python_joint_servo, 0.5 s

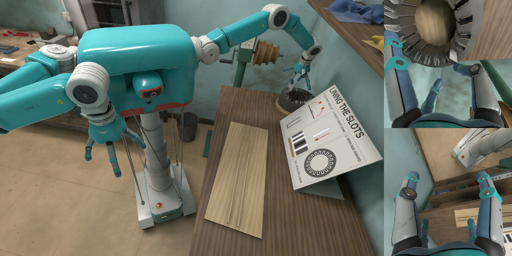R joints 84 43 -54 107 98 -107 -8, 401 -124 1185, 0 0 -100, 0 100 0, 126, tips 0 -73 123, 72 0 123, 0 72 123, -72 0 123. L joints 2 116 -82 60 -23 50 -153, 32 860 1042, -15 15 -98, 16 -97 -17, 33, tips 0 23 123, 96 0 108, 0 -23 123, -96 0 108. Torso joints 557. Base. Camera 767 -35 1605, -66 24 -71, 31 95 3
right.servo_j([1.467, 0.752, -0.938, 1.860, 1.702, -1.865, -0.147])
right.gripper.move(0.126)
right.move_thumb(0.000, -0.073, 0.123)
right.move_index(0.072, 0.000, 0.123)
right.move_middle(0.000, 0.072, 0.123)
right.move_ring(-0.072, 0.000, 0.123)
left.servo_j([0.030, 2.027, -1.437, 1.053, -0.393, 0.872, -2.667])
left.gripper.move(0.033)
left.move_thumb(0.000, 0.023, 0.123)
left.move_index(0.096, 0.000, 0.108)
left.move_middle(0.000, -0.023, 0.123)
left.move_ring(-0.096, 0.000, 0.108)
torso.move(0.557)
base.move(0.000, 0.000, 0.000)

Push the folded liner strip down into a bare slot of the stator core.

left.servo_j([0.021, 1.985, -1.437, 1.063, -0.413, 0.797, -2.649])
left.move_middle(0.000, -0.023, 0.124)
left.move_ring(-0.096, 0.000, 0.109)
